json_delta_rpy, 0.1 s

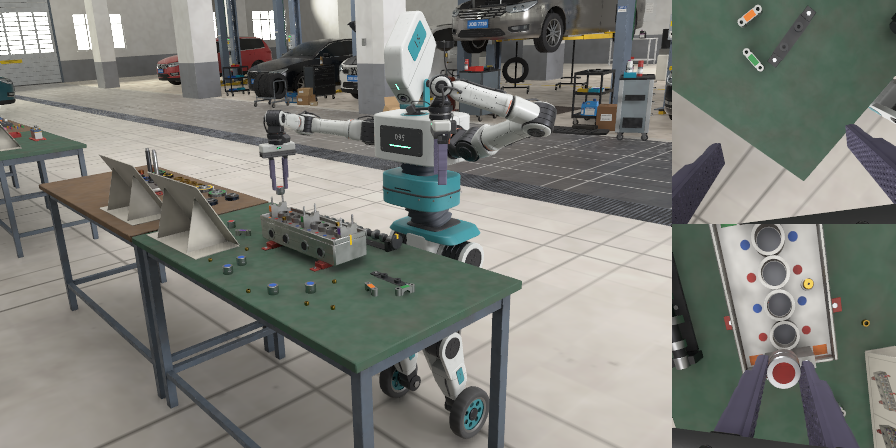R 408 -386 219, 0 -1 -100, 95 -32 0, 34. L 330 334 351, 0 0 -100, -71 -71 0, 128. Base. Camera 1667 1447 763, -61 -73 -30, -76 65 -5

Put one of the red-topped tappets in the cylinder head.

{"right": {"position": {"x": 0.5, "y": 3.2, "z": -17.3}, "rotation": {"roll": 0.0, "pitch": -0.1, "yaw": 1.1}, "grip": 0.18}}
